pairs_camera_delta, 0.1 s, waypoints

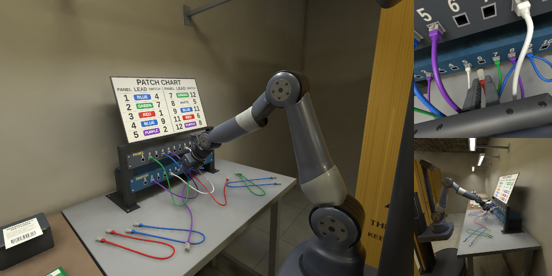R -105 143 928, -53 60 59, 63 -18 75, 10. Base. Camera 1298, -3 -97 -22

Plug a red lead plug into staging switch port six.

position x=-7 y=+12 z=+10 rotation rx=+0.0 ry=+0.0 rz=+0.0 grip=-10 | base forward=+0 left=+0 turn_left=+0.0
